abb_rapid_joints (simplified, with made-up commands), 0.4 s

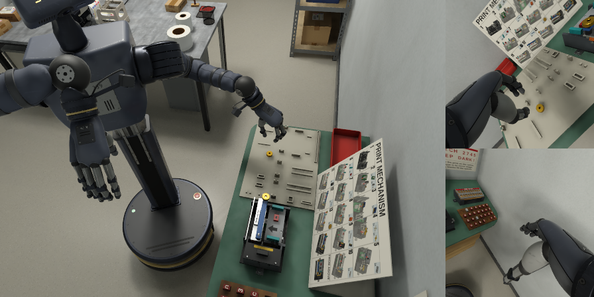R joints 120 8 -85 104 85 -96 95, 434 73 476, 0 0 -100, 100 0 0, 96, tips 15 -12 123, 21 106 124, 4 106 125, -13 107 122, -28 104 102. L joints -51 7 61 132 39 -62 14, 156 543 128, 4 3 -100, -68 -73 -5, 32, tips 15 -24 125, 23 -70 126, 6 -71 125, -10 -40 66, -21 -39 59. Torso joints 833. Base. Camera 861 270 1020, -61 7 -79, 22 97 -8
T_ROB_R: MoveAbsJ [120.4,8.0,-84.6,103.5,84.7,-95.8,95.0], v10, fine, tool0;
T_ROB_R: g_MoveTo 96.0;
T_ROB_R: Set_thumb [14.9,-12.1,123.1];
T_ROB_R: Set_index [21.1,105.7,124.2];
T_ROB_R: Set_middle [3.9,106.3,125.3];
T_ROB_R: Set_ring [-12.5,106.7,121.6];
T_ROB_R: Set_little [-28.2,104.4,102.2];
T_ROB_L: MoveAbsJ [-51.2,7.2,61.1,132.2,38.5,-62.0,13.7], v10, fine, tool0;
T_ROB_L: g_MoveTo 31.7;
T_ROB_L: Set_thumb [15.4,-23.8,124.8];
T_ROB_L: Set_index [23.4,-70.2,125.6];
T_ROB_L: Set_middle [6.1,-70.8,124.7];
T_ROB_L: Set_ring [-10.0,-40.1,65.9];
T_ROB_L: Set_little [-21.1,-38.9,59.4];
Set_torso [833.0];
Set_base [0.0,0.0,0.0];

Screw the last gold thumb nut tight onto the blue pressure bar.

T_ROB_R: Set_thumb [14.9,-12.0,123.1];
T_ROB_L: MoveAbsJ [-47.9,4.2,54.8,125.1,32.9,-54.7,10.0], v150, fine, tool0;
T_ROB_L: g_MoveTo 5.4;
T_ROB_L: Set_thumb [16.5,-45.5,119.0];
T_ROB_L: Set_index [22.4,-58.4,123.2];
T_ROB_L: Set_middle [6.1,-61.3,122.4];
T_ROB_L: Set_ring [-9.9,-40.2,62.4];
T_ROB_L: Set_little [-21.2,-39.1,55.9];
